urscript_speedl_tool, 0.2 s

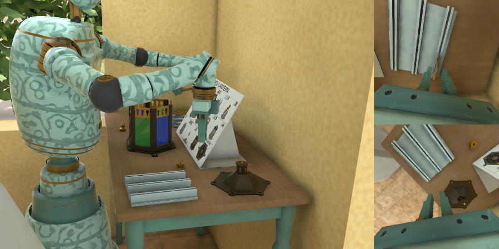R 54 373 1094, 0 100 0, 21 0 98, 17. L 57 479 1903, -1 100 0, 4 0 100, 24. Base. Camera 1336, 1 29 96, 100 -2 0

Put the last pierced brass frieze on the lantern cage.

speedl(in_tool([0.000, 0.000, 0.000, 0.00, 0.00, 0.00]), a=5) # right
rq_move(216) # right
speedl(in_tool([-0.001, 0.001, 0.018, 0.00, 0.00, 0.00]), a=5) # left
rq_move(200) # left
set_base([0.000, 0.000, 0.00])
